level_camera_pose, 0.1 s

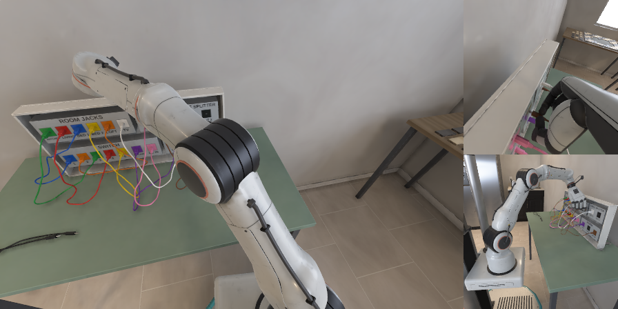R -268 438 600, -24 92 31, 96 17 24, 0, tips 26 54 154, 26 80 156, 9 64 89, -14 61 79, -31 60 72. Base. Camera 660, 0 70 72, 100 0 0
R433610400476592531596517524000t500500500i500500500m500500500r500500500l500500500 B500500500

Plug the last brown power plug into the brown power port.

R433609401t502510496i502489493l501500500
